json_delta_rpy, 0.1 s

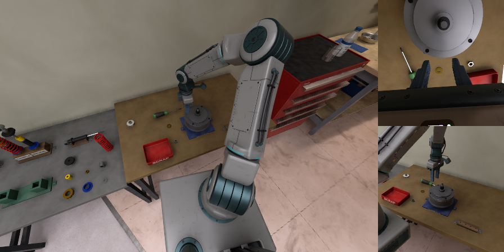R 539 29 170, 0 0 -100, -100 -2 0, 40. Base. Head -12 55. Camera -7 134 797, 55 -12 -82, -22 -98 0

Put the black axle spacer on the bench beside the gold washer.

{"arm": {"position": {"x": -2.5, "y": -16.6, "z": 3.9}}}
